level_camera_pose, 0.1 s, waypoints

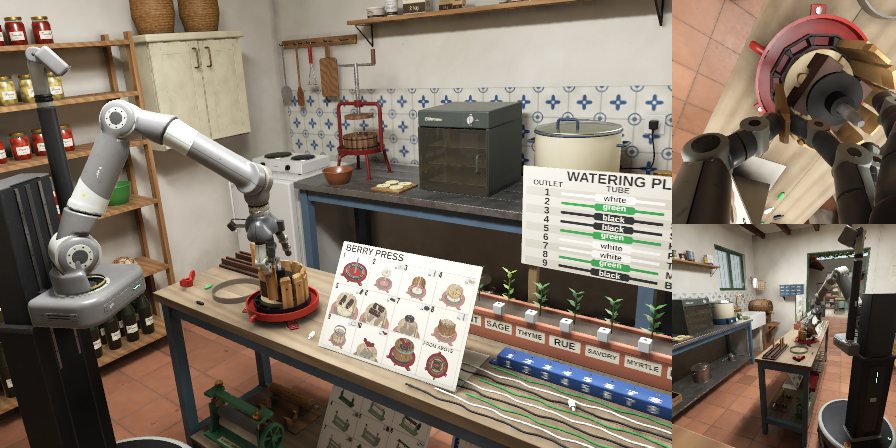R -244 610 1571, 3 99 14, 21 -14 97, 2, tips 0 -14 174, 30 95 176, 0 11 177, -30 99 175. Base. Camera 799, -2 30 95, 100 8 0
R439653643503599514521486597002t500500500i500500500m500500500r500500500 B500500500

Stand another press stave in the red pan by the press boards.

R439656643503599514519486597000t500522488m500463478
